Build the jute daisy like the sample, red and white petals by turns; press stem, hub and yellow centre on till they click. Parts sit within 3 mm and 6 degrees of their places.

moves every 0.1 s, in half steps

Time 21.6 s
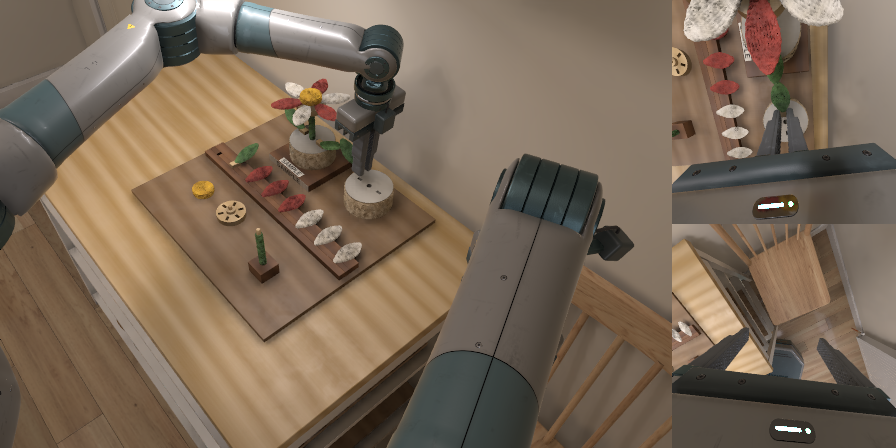C548 R541651327500600500509500400128e497595254 L512696461493599507572500569011e432620461

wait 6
L499500497
L497504497
L498508495499500497500
L498512495
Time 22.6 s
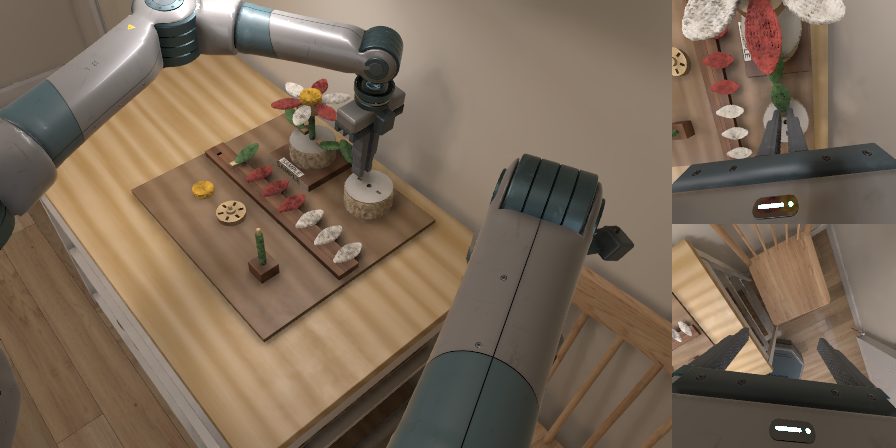C548 R541651327500600500509500400128e497595254 L512697460493599507572500569011e432620461

L499512497
L499512497
L498512499
L499512497
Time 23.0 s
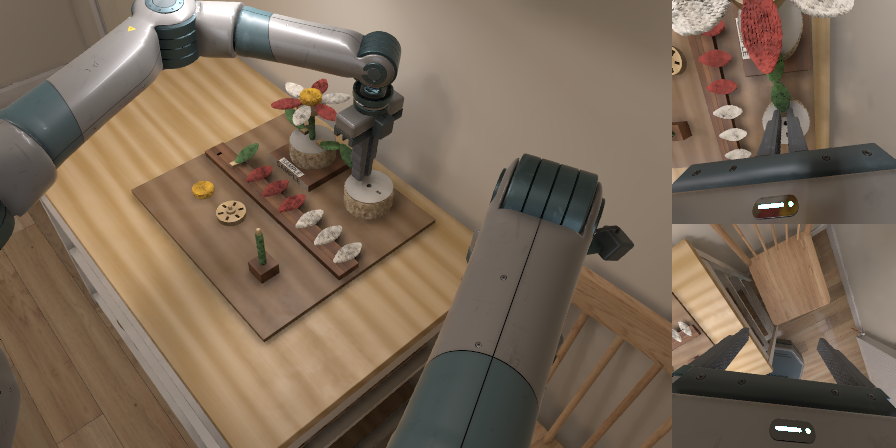C548 R541651327500600500509500400128e497595254 L512699460494600507572500569011e432621461

L498514499
L498498499
hold
hold
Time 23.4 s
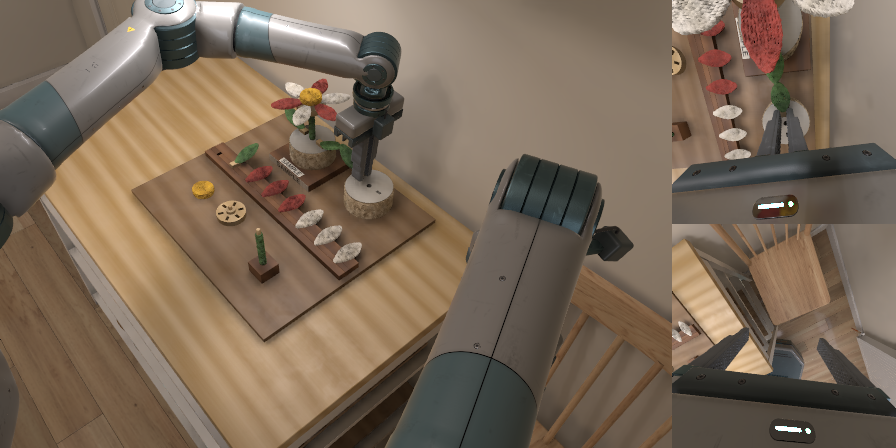C548 R541651327500600500509500400128e497595255 L512699460494600507572500569011e432621461

hold
hold
hold
L497492497
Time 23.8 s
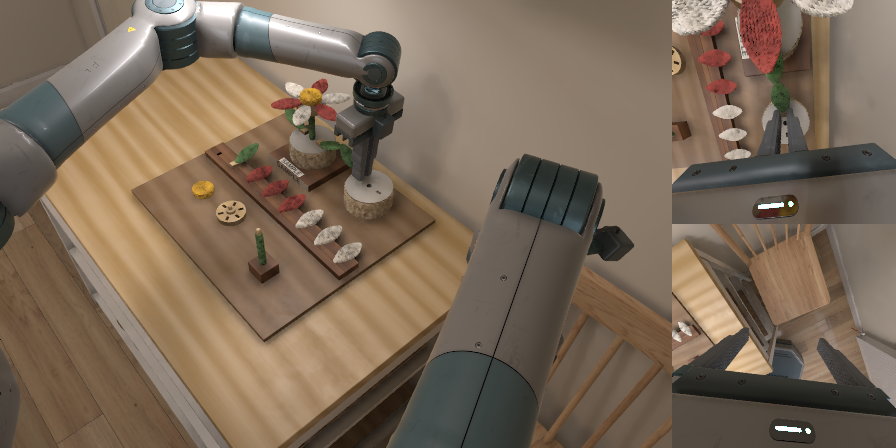C548 R541651327500600500509500400128e497595255 L513699460494600507572500569011e432621461

L497486497
L498480499
L498478499
hold
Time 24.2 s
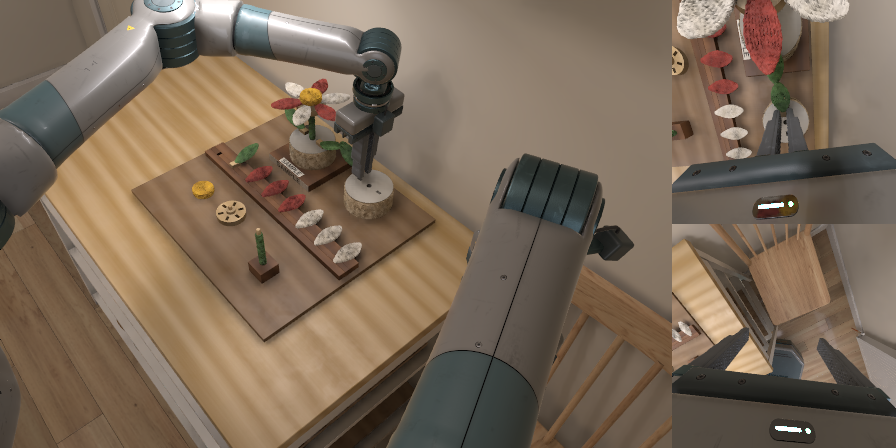C548 R541651327500600500509500400128e497595254 L512697460494600507572500569011e431621461

L499490497
hold
hold
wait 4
L498500499
